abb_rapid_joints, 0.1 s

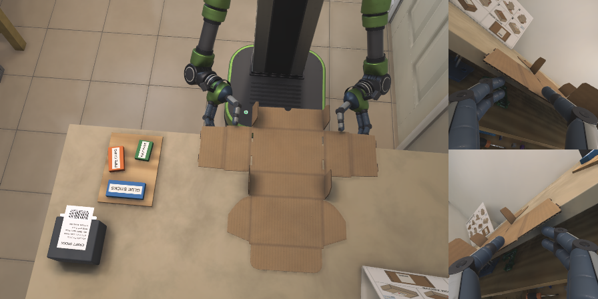R joints 20 0 41 120 -93 -26, 506 -192 -4, 97 23 2, 20 -81 -55, 60, tips 0 -39 145, 12 38 146, -12 38 146. L joints 20 -3 44 122 -91 -27, 495 198 -5, 98 -17 2, -16 -82 55, 60, tips 0 39 146, 12 -38 146, -12 -38 146. Torso joints 728. Base. Camera 1063 -115 1193, -37 -5 -93, -10 99 -2
T_ROB_R: MoveAbsJ [19.9,0.1,41.2,119.8,-93.1,-25.9], vmax, fine, tool0;
T_ROB_R: g_MoveTo 60.1;
T_ROB_R: Set_thumb [0.0,-39.4,145.3];
T_ROB_R: Set_index [11.5,37.8,146.4];
T_ROB_R: Set_middle [-11.5,37.8,146.4];
T_ROB_L: MoveAbsJ [20.0,-2.9,44.5,122.3,-91.1,-27.2], vmax, fine, tool0;
T_ROB_L: g_MoveTo 59.9;
T_ROB_L: Set_thumb [0.0,39.3,145.7];
T_ROB_L: Set_index [11.5,-37.7,146.3];
T_ROB_L: Set_middle [-11.5,-37.7,146.3];
Set_torso [728.3];
Set_base [0.0,0.0,0.0];

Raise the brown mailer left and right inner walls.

T_ROB_R: MoveAbsJ [18.4,1.2,41.4,118.9,-90.0,-28.4], vmax, fine, tool0;
T_ROB_R: g_MoveTo 60.6;
T_ROB_R: Set_thumb [0.0,-39.8,145.3];
T_ROB_R: Set_index [11.5,38.2,146.5];
T_ROB_R: Set_middle [-11.5,38.2,146.5];
T_ROB_L: MoveAbsJ [18.7,-2.4,45.8,121.3,-87.6,-28.6], vmax, fine, tool0;
T_ROB_L: g_MoveTo 60.3;
T_ROB_L: Set_thumb [0.0,40.0,145.0];
T_ROB_L: Set_index [11.5,-38.1,146.3];
T_ROB_L: Set_middle [-11.5,-38.1,146.3];
